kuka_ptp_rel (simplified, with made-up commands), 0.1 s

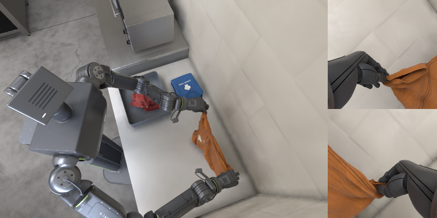R joints 58 36 -66 75 37 -20 29, 714 -140 309, 49 23 -84, 76 35 54, 0, tips 14 33 105, 18 45 106, 3 44 107, -11 38 103, -23 40 92. L joints 30 22 -32 119 -9 -78 42, 585 134 379, 53 4 -85, -84 -7 -53, 0, tips 10 -41 104, 19 -44 106, 2 -45 107, -11 -38 102, -23 -40 92. Torso joints 899. Base. Camera 450 -215 1208, -7 39 -92, 100 6 -5

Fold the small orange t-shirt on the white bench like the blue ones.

R: PTP_REL {A1 1.57, A2 -0.12, A3 -0.93, A4 -0.54, A5 0.32, A6 0.83, A7 0.75}
L: PTP_REL {A1 1.57, A2 -0.06, A3 0.38, A4 -0.54, A5 -0.02, A6 0.20, A7 -0.25}
